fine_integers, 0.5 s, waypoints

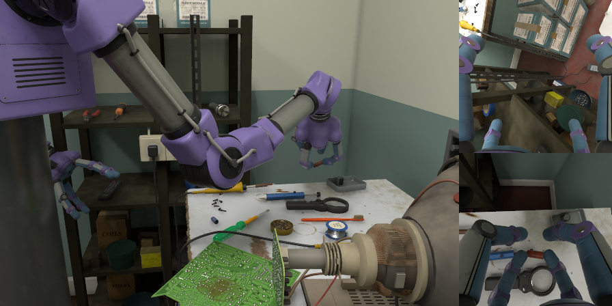R 763 -276 878, 50 25 -83, 7 -97 -25, 41, tips 0 -31 177, 30 0 176, 2 30 177, -32 -2 177. L 332 280 744, 43 -64 -64, -90 -36 -24, 195, tips 0 110 179, 110 0 179, 0 -110 179, -110 0 179. Camera -247 -779 1233, 73 62 -30, 65 -76 0
76253,-27640,87770,-27817,-103,-7539,4117,0,-3065,17678,2961,-12,17609,205,3012,17706,-3183,-164,17720,33211,28036,74387,20859,-15863,11657,19540,0,10979,17881,10987,1,17877,1,-10987,17877,-10986,1,17877

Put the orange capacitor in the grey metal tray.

87798,-32641,84018,-27839,3338,-9641,3831,0,-3058,17679,3002,-13,17650,8,2729,17606,-2928,20,17632,33216,28044,74390,20850,-15858,11663,19540,0,10979,17881,10987,1,17877,1,-10987,17877,-10987,1,17877
